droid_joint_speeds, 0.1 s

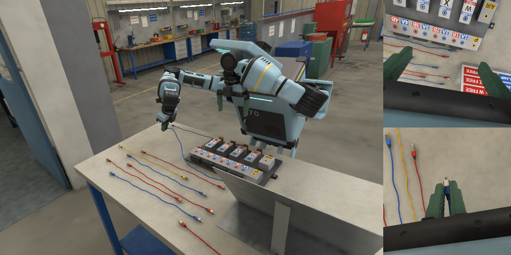R joints 145 51 -117 106 -90 101 132, 488 -372 148, -1 -42 -91, -99 -10 6, 11. L joints 132 12 -68 89 -73 115 -96, 432 23 308, 0 0 -100, 0 100 0, 110. Torso joints 418. Base. Camera 1187 481 686, -65 -61 -45, -64 76 -10

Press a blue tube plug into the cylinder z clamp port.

[-0.03, 0.11, 0.30, 0.26, 0.54, -0.23, 0.15, 1.00, 0.00, -0.01, 0.00, -0.01, 0.00, 0.00, 0.00, 0.00, 0.000, 0.000, 0.000, 0.00]
